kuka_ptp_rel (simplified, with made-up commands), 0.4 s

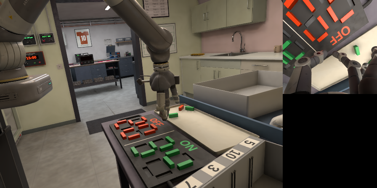R joints 31 46 27 99 -39 47 -61, 618 -99 71, 1 3 -100, 54 84 3, 14, tips 0 -20 176, 30 124 157, 0 18 178, -30 120 161. Torso joints 841. Camera 398 -765 337, 19 95 -24, 97 -22 -11

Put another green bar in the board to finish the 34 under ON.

PTP_REL {A1 -5.86, A2 4.51, A3 2.35, A4 -7.88, A5 -4.26, A6 6.00, A7 -10.97}
GRIP(15.8)
SET_ring({ring_x 0.0, ring_y 0.6, ring_z -1.2})
